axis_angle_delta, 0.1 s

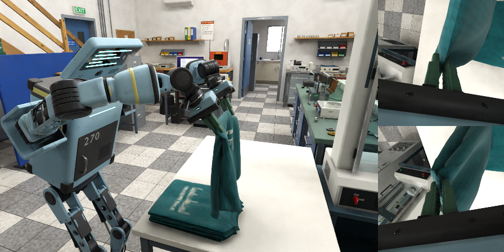R 692 -104 430, 52 28 -81, -84 -1 -55, 6. L 688 105 430, 53 -27 -80, -84 -1 -55, 7. Base. Camera 868 -827 696, -34 88 -32, 93 35 -1

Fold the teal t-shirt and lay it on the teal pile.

right position: 1.2 0.0 -0.5; rotation: 0.01 -0.99 -0.15 2.0; gripper: 0.0
left position: 1.2 0.0 -0.4; rotation: -0.02 -1.00 0.01 2.5; gripper: 0.0
base: 0.0 0.0 0.0
